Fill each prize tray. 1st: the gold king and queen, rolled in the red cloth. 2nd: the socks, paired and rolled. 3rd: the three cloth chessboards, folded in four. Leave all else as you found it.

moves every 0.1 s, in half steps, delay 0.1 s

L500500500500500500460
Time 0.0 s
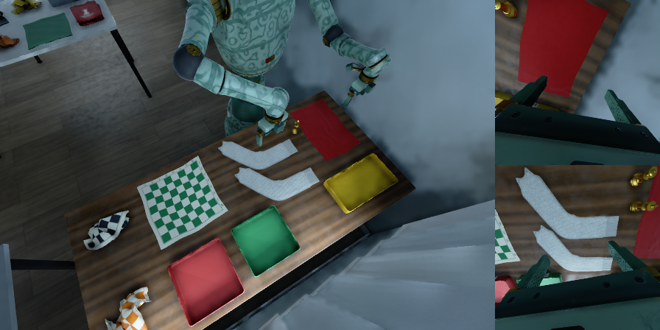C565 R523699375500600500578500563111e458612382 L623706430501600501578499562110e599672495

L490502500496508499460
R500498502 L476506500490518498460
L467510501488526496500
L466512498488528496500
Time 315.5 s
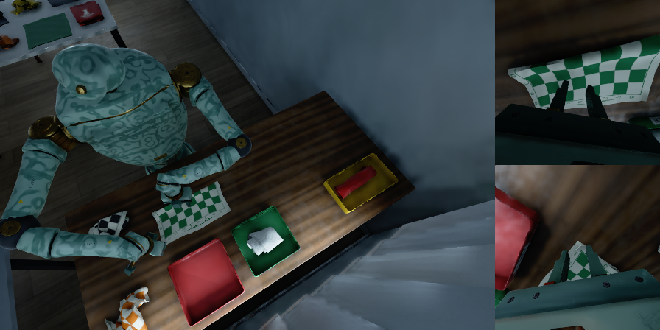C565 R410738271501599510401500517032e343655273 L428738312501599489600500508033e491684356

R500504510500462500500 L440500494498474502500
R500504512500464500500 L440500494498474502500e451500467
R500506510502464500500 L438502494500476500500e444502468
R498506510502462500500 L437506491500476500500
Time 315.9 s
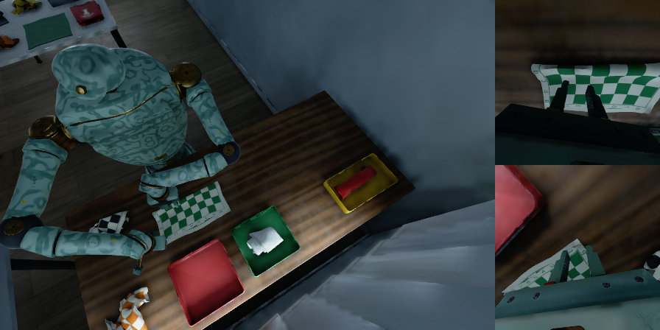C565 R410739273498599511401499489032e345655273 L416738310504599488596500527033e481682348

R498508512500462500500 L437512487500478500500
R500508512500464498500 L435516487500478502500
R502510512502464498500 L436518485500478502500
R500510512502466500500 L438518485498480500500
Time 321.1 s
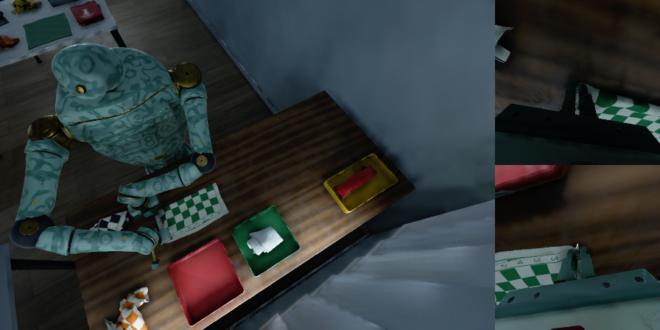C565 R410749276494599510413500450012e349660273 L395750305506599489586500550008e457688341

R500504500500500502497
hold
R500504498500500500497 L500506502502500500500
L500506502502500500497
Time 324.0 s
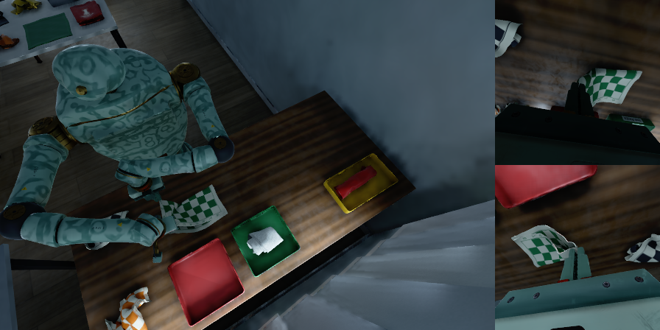C565 R425711284493598516409500458004e359639278 L412712313505599488591501542002e478662341

R516444501498512500500 L526446513498512498500
R513444496496516497500 L527448511498516498500
R511446494495520495500 L527448507496520497500
R510446491495522495500 L527448507497522495500
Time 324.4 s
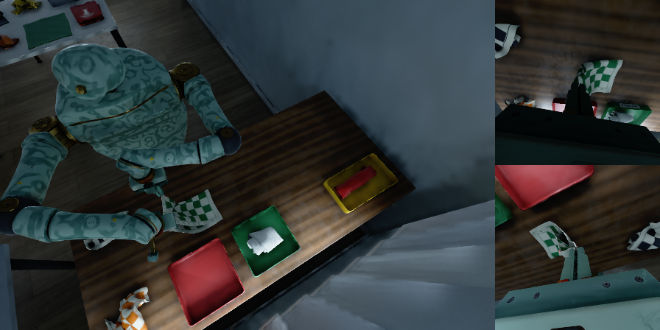C565 R428700284496599515405501468004e359633279 L418701314505599484595500532002e484654345

R507446493496522497500 L527448507497522495500e522474516
R507446493496522497500 L528448505495520495500e521476518
R508448491495522495500 L528448505495520495500e519476517
R506448491495522493500 L528450503495522493500
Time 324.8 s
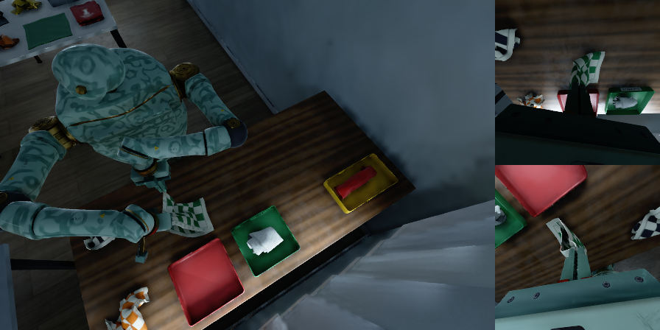C565 R430689283500599514401503484004e357628281 L425690314506597479599497517002e489648349

R502452490493524493500 L528454501495526493500
R496458485491530492500 L529458495493530493500
R491464480491534490500 L528464489491534490500
R490466478491536490500 L529468485492534488500
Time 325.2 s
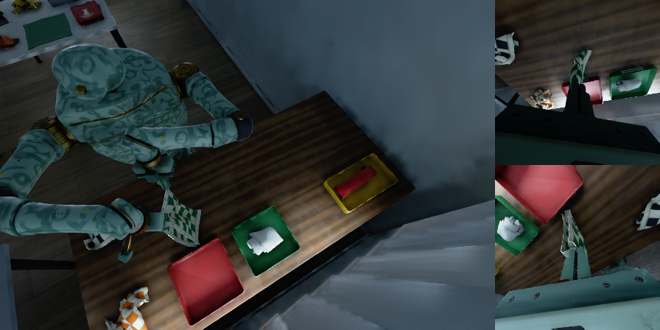C565 R429681281507599509400507501004e354625281 L430682313506596472600493499002e492646352

R487466480492536488500 L527468482492534488500e513516508
R489466482492536488500 L530468481492536488500
R489466482492536488500 L530470481492536487500
R489468484492536488500 L530468479492534487500
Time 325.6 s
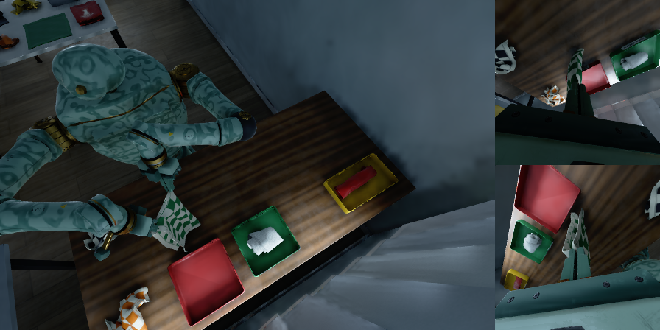C565 R427673277518598501406517529004e345622281 L437674308506593463594483471002e495650354

R488468486492536487500 L528468476494534487500
R490470484492534485500 L529470472494534487500
R493472481494534485500 L528474468492534485500e504508503
R496476477494532487500 L529478462492530485500
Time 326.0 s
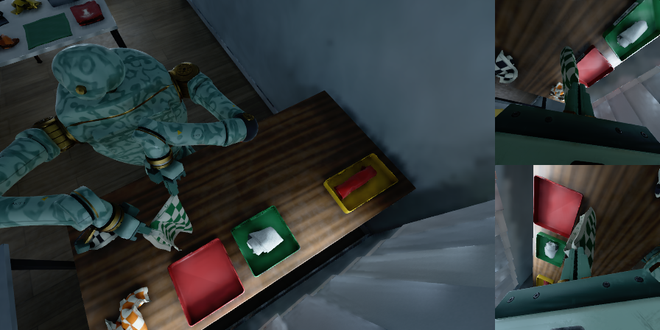C565 R425667275528596491418528550004e338620282 L443668302505590457582472450002e496653355

R496480473492530487500 L530480456492528485500
R499482471492530485500 L530482454493528483500e493514493
R501482472493530483500 L530482452493528483500e491512492
R501482472495528483500 L531482450493528483500e489512490
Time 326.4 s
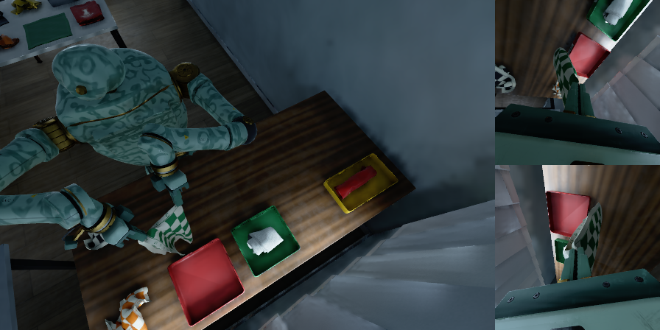C565 R426663269535591480434539564004e334620282 L449664292505588452566461436002e495656353

R500484474495528483500 L529484450493528481500e486512487
R502484474495528483500 L529484450493526481500
R502482476495526483500 L526482454495524481500
R500488486496518489500 L517490470498516488500
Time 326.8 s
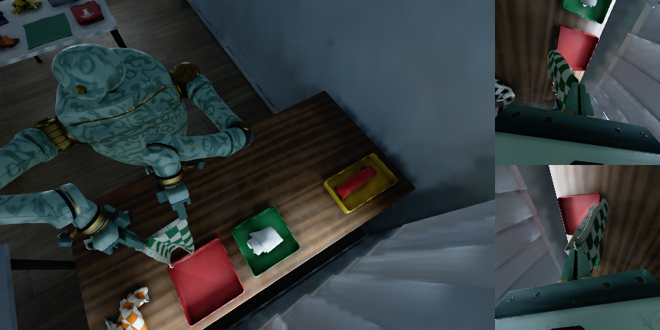C565 R427660264542586470453549574004e331621282 L454661281506585448546452426002e491659350

R499496496499508496500
L506498501498500498500
hold
R498498500
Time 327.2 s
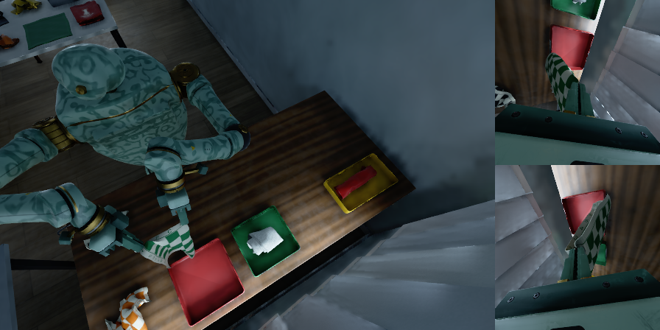C565 R427659263543585468456550575004e331621282 L455660280506585447543450425002e490659349

L502500500
hold
hold
hold
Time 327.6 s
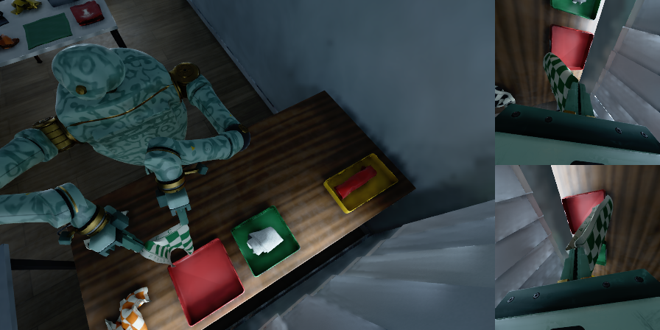C565 R427659263543585468456550575004e331621282 L455661280506585447543450425002e490660349

hold
hold
hold
hold
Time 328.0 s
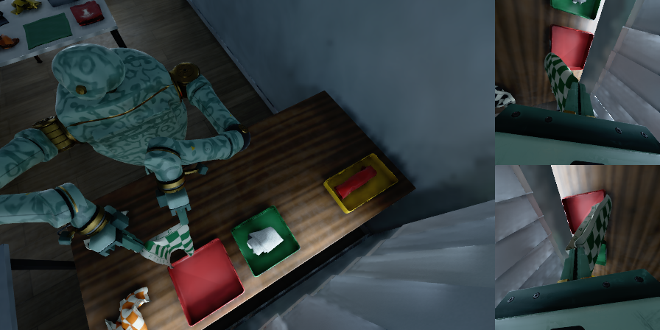C565 R427659263543585468456550575004e331621282 L455661280506585447543450425002e490660349

hold
hold
hold
hold
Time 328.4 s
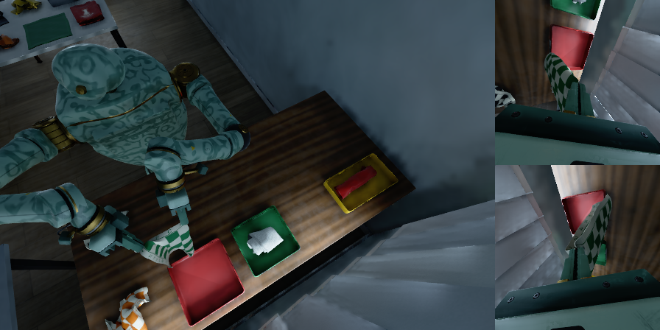C565 R427659263543585468456550575004e331621282 L455661280506585447543450425002e490660349

hold
hold
hold
hold
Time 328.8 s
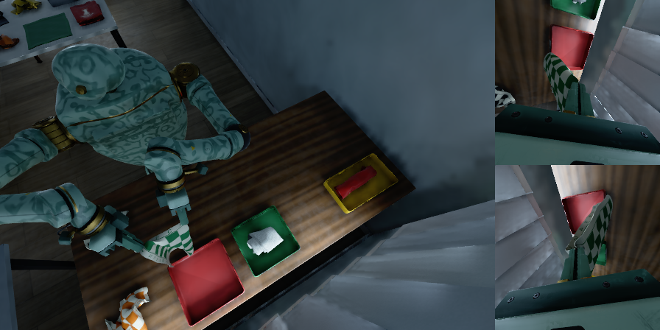C565 R427659263543585468456550575004e331621282 L455661280506585447543450425002e490660349

hold
hold
hold
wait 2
R489506516502500502500 L495506519504500501500
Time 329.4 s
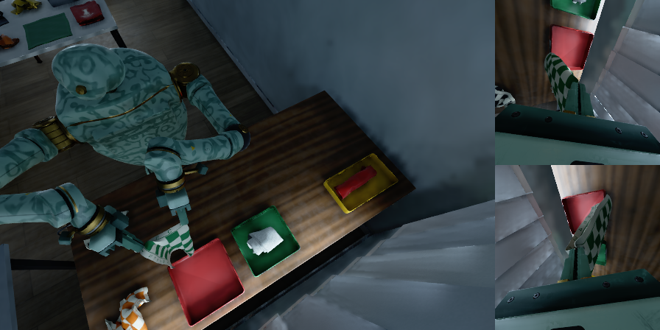C565 R427659263543585468456550575004e331621282 L455661280506585447543450425002e490660349

R482512534505500505500 L488512536508500503500
R479512543507502505500 L485514542508498503500
R479512543509502506500 L485514542510498504500
R479514541509500506500e489494504 L485516542510500504500e516492513
